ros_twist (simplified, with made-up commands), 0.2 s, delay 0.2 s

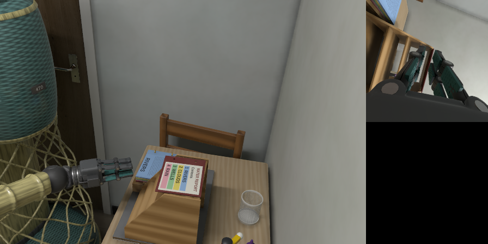R 573 -12 212, 71 71 0, -1 0 100, 19. Camera 1123 -711 974, -37 75 -55, 88 47 5

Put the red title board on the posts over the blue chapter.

twist: {linear: {x: 0.192, y: -0.119, z: 0.052}, angular: {x: 0.01, y: 0.00, z: 0.27}}
gripper: {position: 0.019}
